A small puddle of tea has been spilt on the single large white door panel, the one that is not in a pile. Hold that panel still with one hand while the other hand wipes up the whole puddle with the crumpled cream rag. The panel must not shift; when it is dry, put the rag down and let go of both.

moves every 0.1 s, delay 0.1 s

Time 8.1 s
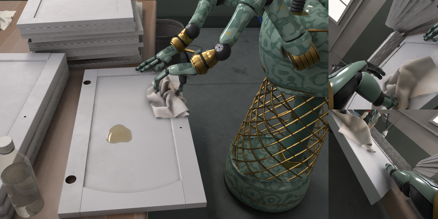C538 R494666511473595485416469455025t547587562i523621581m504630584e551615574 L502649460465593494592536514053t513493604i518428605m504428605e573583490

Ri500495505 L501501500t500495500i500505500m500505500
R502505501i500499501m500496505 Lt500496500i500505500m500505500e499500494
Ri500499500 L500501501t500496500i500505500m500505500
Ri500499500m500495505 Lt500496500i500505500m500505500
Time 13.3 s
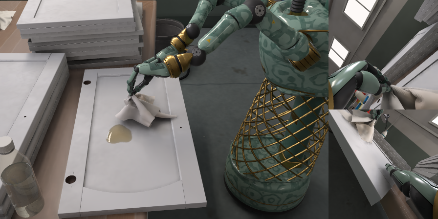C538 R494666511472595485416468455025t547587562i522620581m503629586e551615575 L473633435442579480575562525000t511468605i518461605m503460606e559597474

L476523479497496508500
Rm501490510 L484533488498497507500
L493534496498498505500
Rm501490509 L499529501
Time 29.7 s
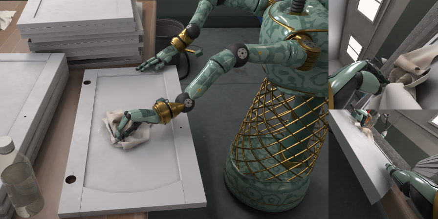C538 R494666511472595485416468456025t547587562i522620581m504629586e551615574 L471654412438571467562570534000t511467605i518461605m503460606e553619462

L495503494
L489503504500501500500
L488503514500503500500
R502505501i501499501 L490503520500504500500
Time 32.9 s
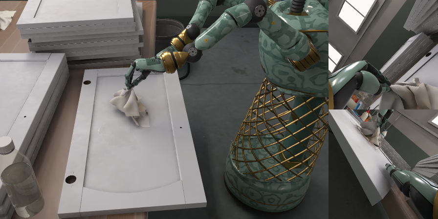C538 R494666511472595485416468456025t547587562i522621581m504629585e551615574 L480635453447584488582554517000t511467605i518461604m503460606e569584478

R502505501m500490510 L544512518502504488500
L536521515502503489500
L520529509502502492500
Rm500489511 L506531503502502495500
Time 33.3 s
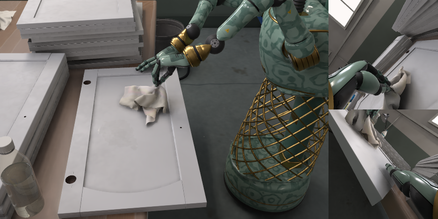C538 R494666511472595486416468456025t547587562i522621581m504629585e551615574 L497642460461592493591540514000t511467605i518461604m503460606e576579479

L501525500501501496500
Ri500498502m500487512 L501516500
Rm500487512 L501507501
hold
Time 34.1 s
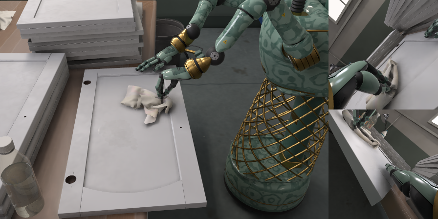C538 R493666511472595485416468456024t547587562i522620581m504628586e551615574 L498651460464593495592536514000t511467605i518461604m503460606e572582479

L500501500
Ri500498502 L499501500
Ri500497503
Ri500498502
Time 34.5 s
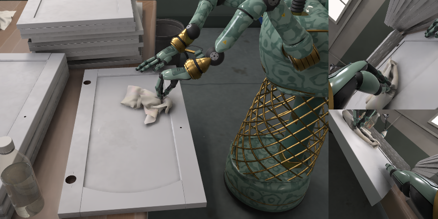C538 R493666511471595485416468456024t547587562i522620582m504628586e551615574 L497651460464593495592536514000t511467605i518461604m503460606e572582479

R503505502i500499500 L501500501
Li496521487
L501499501t504476490i498511495m500503497
Ri500499501m499488512 L501498501t502508502i501481504m499477503
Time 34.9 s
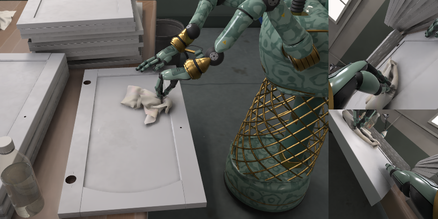C538 R493666511472595485416468456024t547587562i522620582m504628586e551614574 L497651460465593495592536514000t511467605i518461604m503460606e572582479

L501498501t502538500i502458502m500456500
R502505501m499488512 L501497501t503546498i501455500m501455499
Ri500499502m500489511 Li499467497
Ri500499502 L500498500t501520495i498482496
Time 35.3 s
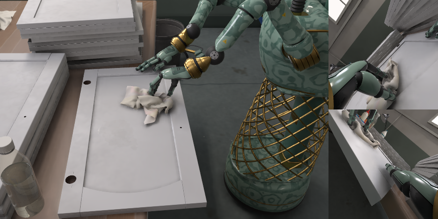C538 R494665511472595485416468456024t547587562i522620582m503628587e551614574 L498650460464593495592536514067t513499606i519422607m503418607e572581478

Ri500499501m500490510 L500499500t500512496
R502505501i500501500 L500498501t500505498
R503498502 L501494500t500499500i500498499
R503488502 L501489499t500497501
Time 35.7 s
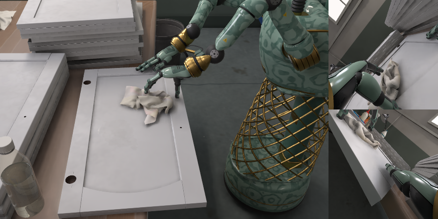C538 R494665511472595485416468456024t547587562i522620582m504628587e552614574 L497649460465593495592536514081t513514602i518412605m503411606e573581478

R505476502m499490509 L502478499
R508465504m499493505 L504466498
R514462507m500503496 L507461494
R519465510m500508492 L509463489
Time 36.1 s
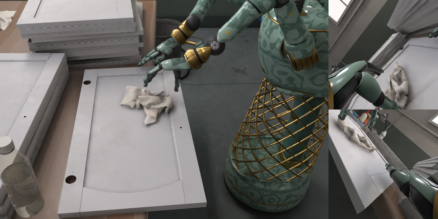C538 R496654512474595486415470456019t547587562i522620582m503617597e555604577 L498638458465593495592536514081t513511603i518414605m503411606e583576471

R521473512m501509492 L509469486
R520480512m500507493 L508475486
R517486509 L507482489
R513490507 L506487492
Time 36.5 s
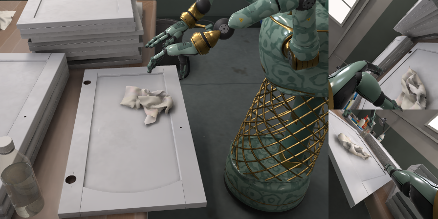C538 R504642517474595486415470456024t547587562i522620582m503627588e560597583 L501625452465593495592536514081t513511603i518414605m503411606e591575459

R508495505m500501499 L504493496
hold
R501500501
L501500501
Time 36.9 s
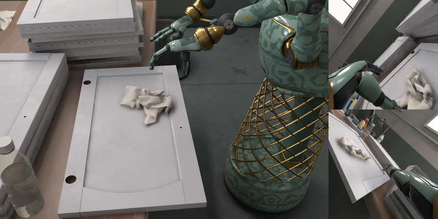C538 R507640518474596486415470456025t546587562i522620582m503629586e561596585 L502623451465593495592536513081t513511603i518414605m503411606e593575458

hold
hold
hold
R502500502
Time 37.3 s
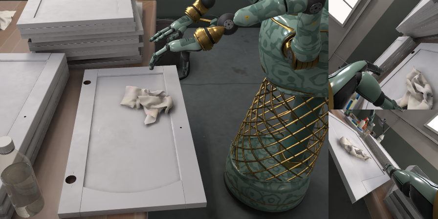C538 R507640518474596486415471456025t546587562i522620582m503629586e561595585 L502623451465593495592536514081t513511603i518414605m503411606e593575458

L501499501
hold
hold
hold
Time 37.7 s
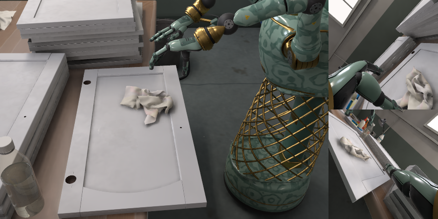C538 R507640518474596486415471456025t546587562i522620582m503629586e561595585 L502622451465593495592536514081t513511603i518414605m503411606e593575458

hold
hold
hold
hold
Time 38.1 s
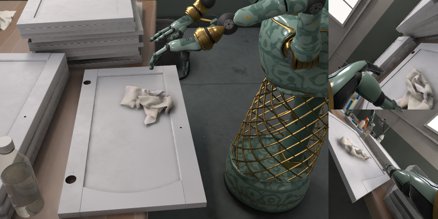C538 R507640518474596486415471456025t546587562i522620582m503629586e561595585 L502622451465593495592536514081t513511603i518414605m503411606e593575458

hold
hold
hold
hold
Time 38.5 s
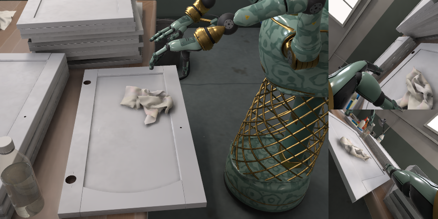C538 R507640518474596486415471456025t546587562i522620582m503629586e561595585 L502622451465593495592536514081t513511603i518413605m503411606e593575458

hold
hold
hold
hold
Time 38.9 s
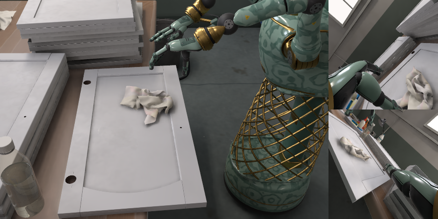C538 R507640518474596486415471456025t546587562i522620582m503629586e561595585 L502622451465593495592536514081t513511603i518413605m503411606e593575458

hold
hold
hold
hold
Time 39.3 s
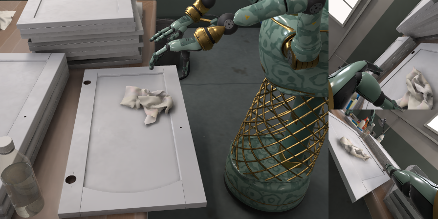C538 R507640518474596486415471456025t546587562i522620582m503629586e561595585 L502622451465593495592536514081t513511603i518413605m503411606e593575458

hold
hold
hold
hold
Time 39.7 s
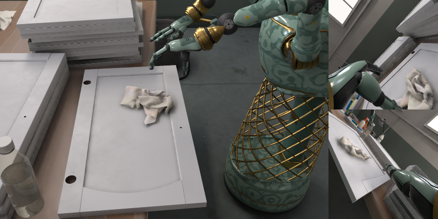C538 R507640518474596486415471456025t546587562i522620582m503629586e561595585 L502622451465593495592536514081t513511603i518412605m503411606e593575458

hold
hold
hold
hold
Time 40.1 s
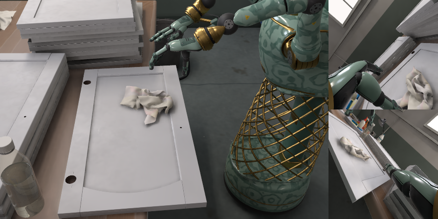C538 R507640518474596486415471456025t546587562i522620582m503629586e561595585 L502622451465593495592536514081t513511603i518412605m503411606e593575458

hold
hold
hold
hold
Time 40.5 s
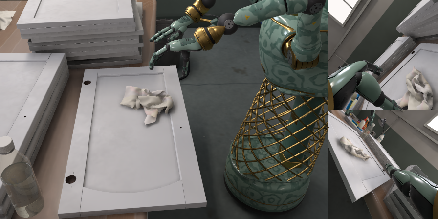C538 R507640518474596486415471456025t546587562i522620582m503629586e561595585 L502622451465593495592536514081t513511603i518412605m503411606e593575458

hold
hold
hold
hold
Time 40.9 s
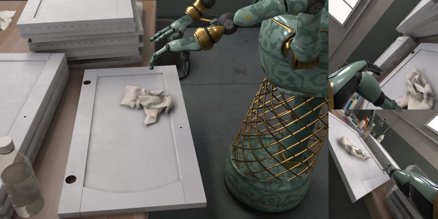C538 R507640518474596486415471456025t546587562i522620582m503629586e561595585 L502622451465593495592536514081t513511603i518412605m503411606e593575458

hold
hold
hold
hold
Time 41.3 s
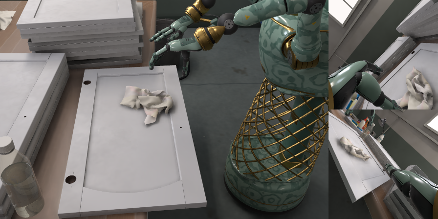C538 R507640518474596486415471456025t546587562i522620582m503629586e561595585 L502622451465593495592536514081t513511603i518412605m503411606e593575458

hold
hold
hold
hold
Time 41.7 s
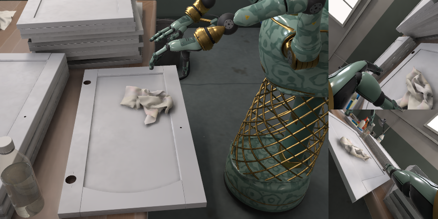C538 R507640518474596486415471456025t546587562i522620582m503629586e561595585 L502622451465593495592536514081t513511603i518412605m503411606e593575458

hold
hold
hold
hold
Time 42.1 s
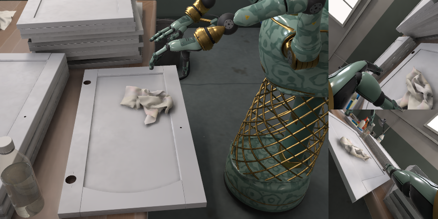C538 R507640518474596486415471456025t546587562i522620582m503629586e561595585 L502622451465593495592536514081t513511603i518412605m503411606e593575458

hold
hold
hold
hold
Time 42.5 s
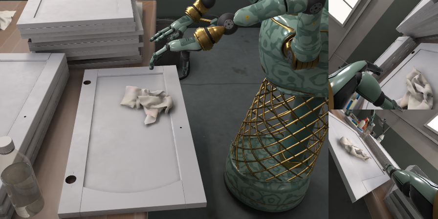C538 R507640518474596486415471456025t546587562i522620582m503629586e561595585 L502622451465593495592536514081t513511603i518412605m503411606e593575458

done
